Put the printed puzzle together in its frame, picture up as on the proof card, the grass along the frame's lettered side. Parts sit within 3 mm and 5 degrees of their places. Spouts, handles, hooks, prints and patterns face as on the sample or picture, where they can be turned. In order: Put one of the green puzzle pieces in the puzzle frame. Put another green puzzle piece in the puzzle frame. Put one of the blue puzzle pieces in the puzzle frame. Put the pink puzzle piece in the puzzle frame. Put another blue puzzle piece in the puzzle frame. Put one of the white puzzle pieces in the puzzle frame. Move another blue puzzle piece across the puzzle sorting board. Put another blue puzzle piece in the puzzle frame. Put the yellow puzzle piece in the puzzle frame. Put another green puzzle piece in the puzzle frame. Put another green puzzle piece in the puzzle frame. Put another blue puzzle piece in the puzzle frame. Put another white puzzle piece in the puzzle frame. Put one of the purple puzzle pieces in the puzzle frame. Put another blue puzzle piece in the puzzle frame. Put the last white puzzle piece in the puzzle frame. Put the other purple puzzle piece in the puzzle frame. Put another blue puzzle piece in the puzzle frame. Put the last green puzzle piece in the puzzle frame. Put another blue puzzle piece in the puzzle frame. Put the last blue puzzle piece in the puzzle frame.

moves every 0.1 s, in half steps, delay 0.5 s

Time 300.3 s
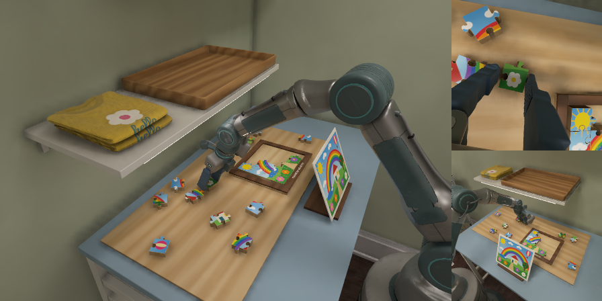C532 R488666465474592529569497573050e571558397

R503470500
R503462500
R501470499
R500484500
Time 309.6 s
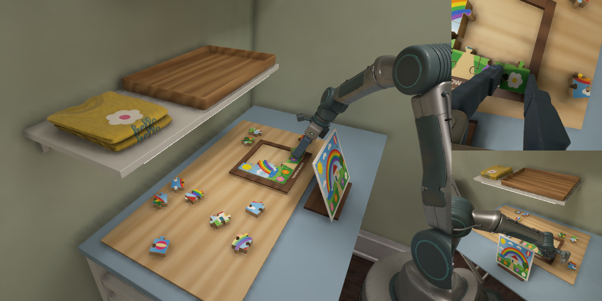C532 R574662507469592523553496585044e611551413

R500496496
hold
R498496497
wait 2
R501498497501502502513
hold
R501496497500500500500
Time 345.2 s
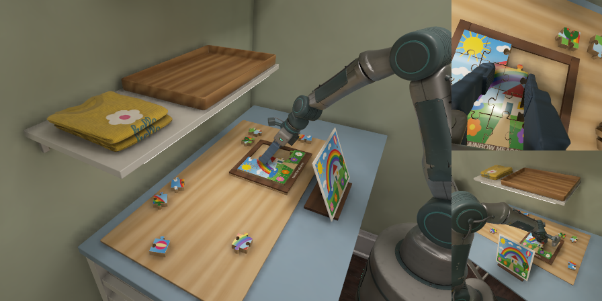C532 R541662499458587525552500586057e612546424

R401478457532444474500
R385484450538434470500
R378490446543430467500
R378498446543428467500
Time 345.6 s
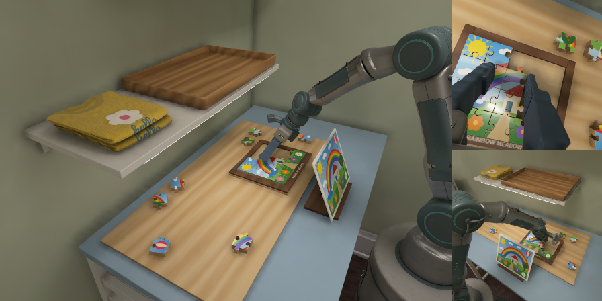C532 R537656498460588525542494590057e612545422

R375504447544428465500
R378508447544428460500
R377510447542428457500
R378510447540428454500
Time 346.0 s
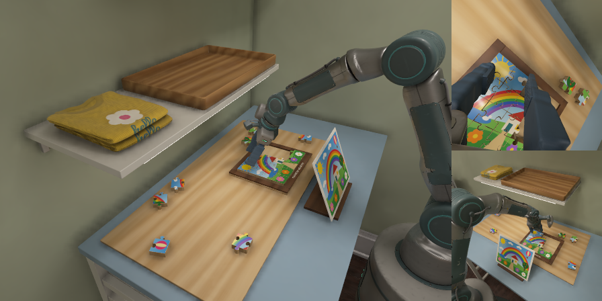C532 R513654488467589532493463593057e601548418

R378512448539430452500
R381510448535432450500
R386510449529436449500
R400506454525444453500
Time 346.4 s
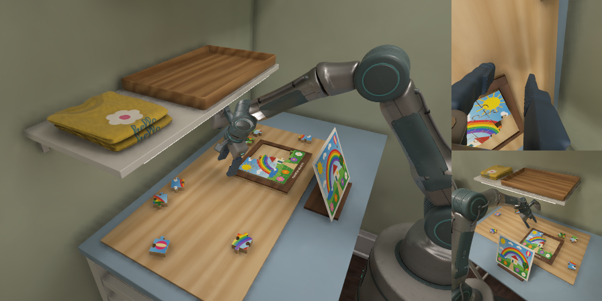C532 R486656477474586544437451560057e583557413

R419502459517454460500
R445498471510468471500
R470496483504482482500
R488496492502492492500
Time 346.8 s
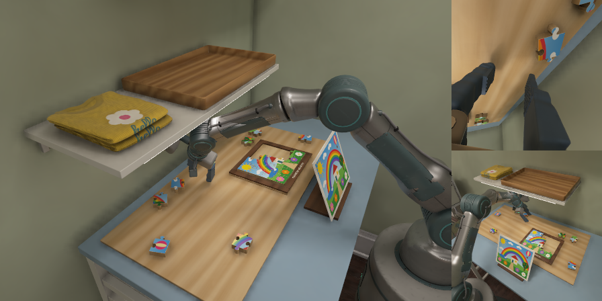C532 R464658467482583553407469517057e563574408

hold
hold
R504498500500500500500
R502498500
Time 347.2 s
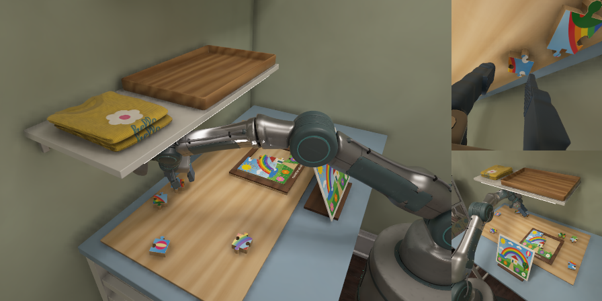C532 R451659461489582556401492492057e551592404

hold
R504496500
hold
R504498500
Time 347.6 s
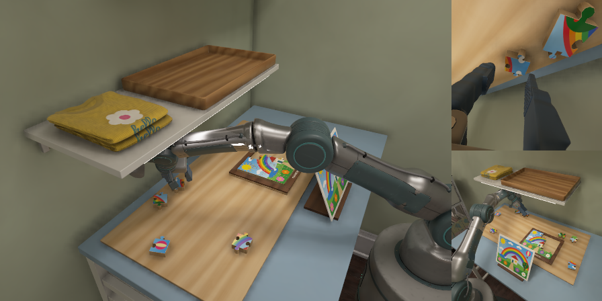C532 R451659460489582556401494490057e550593404

R504508500
R504516500
R504522500
R502524500
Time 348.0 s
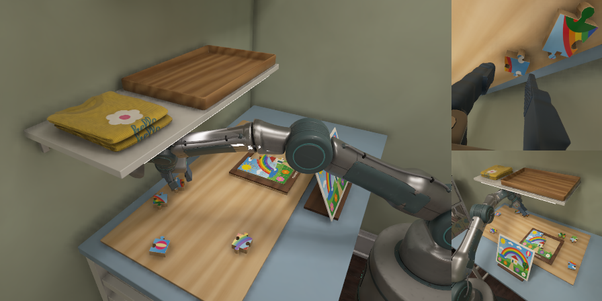C532 R451659460489582556401493490057e550594404

R502520500
R502510500
R504502500
hold
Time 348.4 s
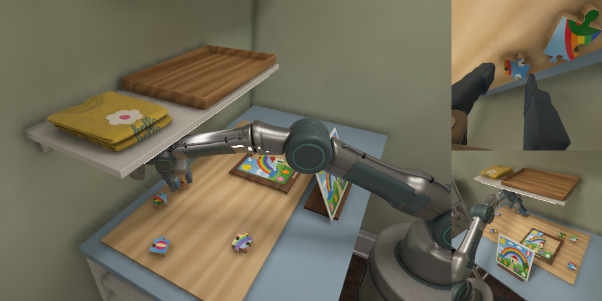C532 R451663460489582556401493490057e550594404

hold
hold
hold
hold
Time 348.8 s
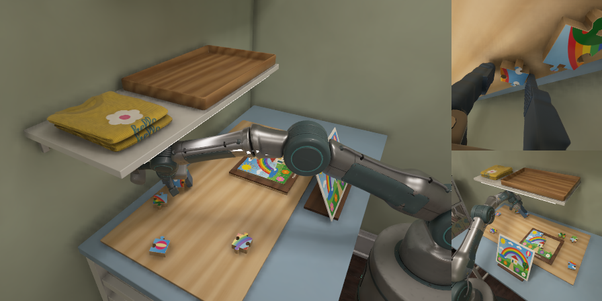C532 R451666461489582556401494490057e549596405

R504494500
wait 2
R504498500
hold
R504498500500500500460
R504496500500500500460
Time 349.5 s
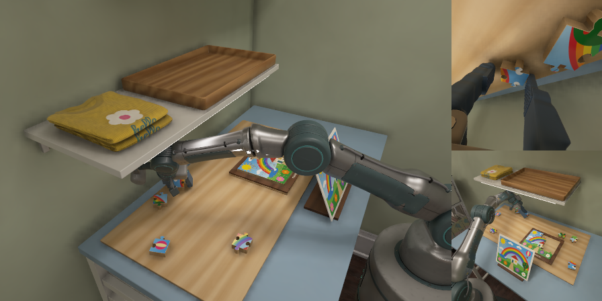C532 R451666461489582556401493490057e550595405

R504496500500500500460
R504496500500500502490
R504494500500500502490
R504486500500500500490
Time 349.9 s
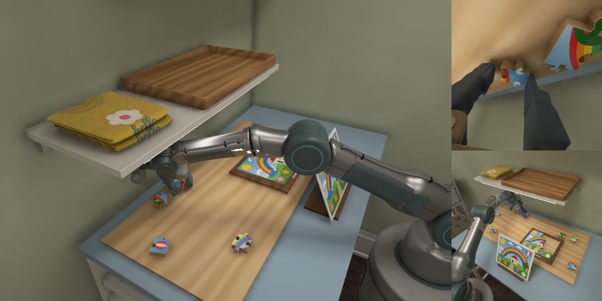C532 R451666461489582556401494490048e550595405

R504478500
R504466500
R508462502
R533474514502508498500
